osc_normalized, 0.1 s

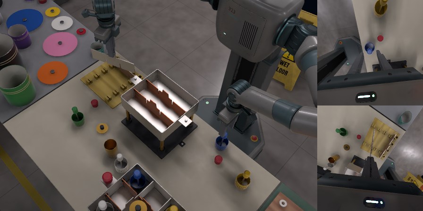R 544 -350 1103, 0 0 -100, -94 -35 0, 1. L 403 199 954, 1 0 -100, 100 0 1, 50. Base. Camera 1089 481 2111, -40 -40 -82, -71 70 1

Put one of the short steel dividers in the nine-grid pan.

[-0.013, 0.090, 0.004, -0.001, 0.002, 0.121, 1.00, 0.000, 0.000, 0.000, 0.000, 0.000, 0.000, 0.22, 0.000, 0.000, 0.000]
